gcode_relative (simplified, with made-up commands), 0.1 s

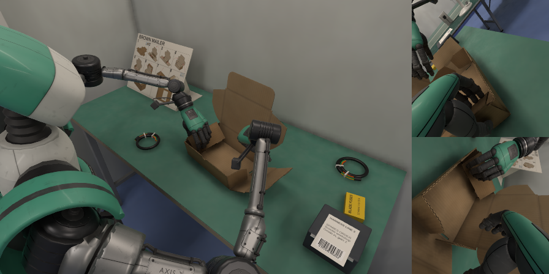R 607 -124 116, 52 -4 -85, 0 100 -5, 84, tips 15 -1 125, 21 95 126, 4 100 126, -12 100 122, -28 99 105. L 506 96 53, 6 -5 -100, 4 100 -5, 42, tips 16 -20 125, 21 -78 126, 4 -76 125, -13 -72 122, -28 -74 109. Base. Camera 150 -533 668, 42 65 -63, 82 -57 -5

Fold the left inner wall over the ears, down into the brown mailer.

T1 G91 G1 X0.6 Y-0.1 Z-4.6 A0.0 B0.0 C0.0 S64.7
T1 M100 (thumb) 0.0 3.0 0.3
T1 M100 (index) 0.0 -3.3 0.2
T1 M100 (middle) 0.0 -3.6 0.3
T1 M100 (ring) 0.0 -3.8 0.0
T1 M100 (little) 0.1 -3.0 0.5
T2 G91 G1 X0.0 Y0.0 Z0.0 A0.0 B0.0 C0.0 S39.6
